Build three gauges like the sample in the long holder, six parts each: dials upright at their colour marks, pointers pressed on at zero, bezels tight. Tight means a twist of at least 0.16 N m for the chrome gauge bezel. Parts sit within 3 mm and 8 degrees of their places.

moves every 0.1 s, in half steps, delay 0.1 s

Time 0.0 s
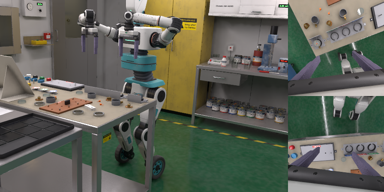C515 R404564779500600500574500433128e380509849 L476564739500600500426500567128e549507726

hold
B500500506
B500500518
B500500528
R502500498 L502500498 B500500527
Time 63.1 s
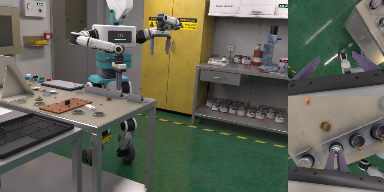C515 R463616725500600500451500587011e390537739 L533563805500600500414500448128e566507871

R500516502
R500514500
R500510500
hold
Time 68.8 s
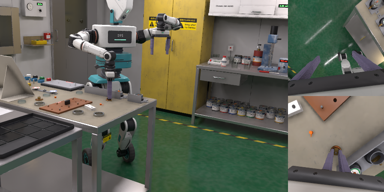C515 R450625700500600500480500598015e388542739 L532563805500600500414500448128e566507871

hold
hold
R500478500
R500452500500498500500
R499428504500490500500
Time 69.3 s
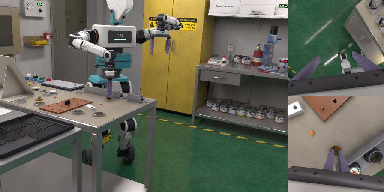C515 R450622700500600500480500598015e387541739 L533564805500600500414500448128e566507871

R498422512500482502500
R493436529500474502500
R487458550502466500500
R484476562502462500500
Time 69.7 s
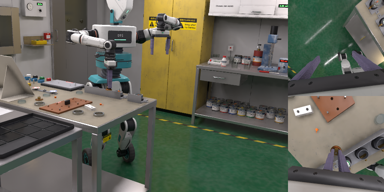C515 R450609704500600499468501595015e384534739 L533564805500600500414500448128e566507871

R484488566502462500500
R483496568502462500500
R483500570502464500500
R483502568502464500500
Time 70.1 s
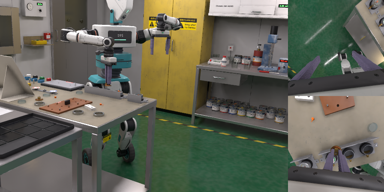C515 R446605720500600499439500579015e374533741 L533564805500600500414500448128e566507871

R484508566502462500500e474494507
R484518564502462500500e479502506
R487528557502464500500e483508505
R491536537502474500500e489516502
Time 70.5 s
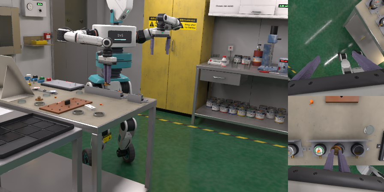C515 R442608734500600500419500559015e368533742 L533563805500600500414500448128e566507871

R497534514500484500500e494512501
R499522504500492500500e498508500
R500510500e500502500
hold
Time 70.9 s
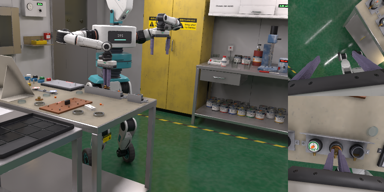C515 R441614737500600500413500549015e367535743 L533563805500600500414500448128e566507871

hold
hold
hold
R500506500
R498514500500498498500
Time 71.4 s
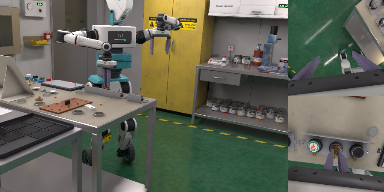C515 R441615737500600500413500549015e367535743 L533563805500600500414500448128e566508871

R498518498
R500518500
R500520500
R500522500
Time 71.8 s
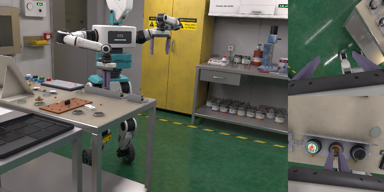C515 R441618737501600500413501549015e367536743 L532563805500600500414500448128e566508871

R500522500
R500520500
R500514500
hold
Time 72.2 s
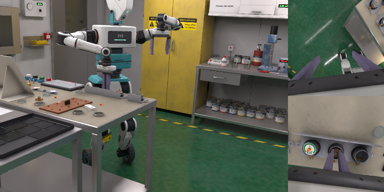C515 R441623737501600500413500549015e367538743 L532563805500600500414500448128e566508871

hold
R500504500500500500510
R500504500500500500503
hold
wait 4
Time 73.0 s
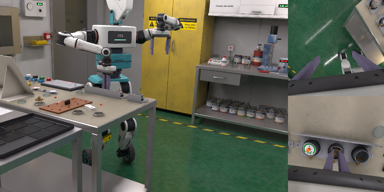C515 R441623737500600500413500549018e368539742 L532564805500600500414500448128e566508871

hold
hold
R500478500
R496454497
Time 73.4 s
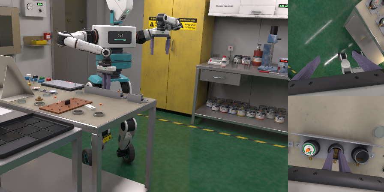C515 R441623737500600500413500549018e368539742 L533563805500600500414500448128e566508871

R480438488500494500500
R455434478500486500510
R432452463500482500500
R415478454500480502500
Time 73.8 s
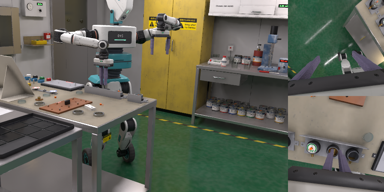C515 R436612734501600500410501544018e361535745 L533564805500600500414500448128e566508871

R407494450500480502500
R406500450500480502500e442500536
R406500450500480502500e446498537
R408500448500480500500
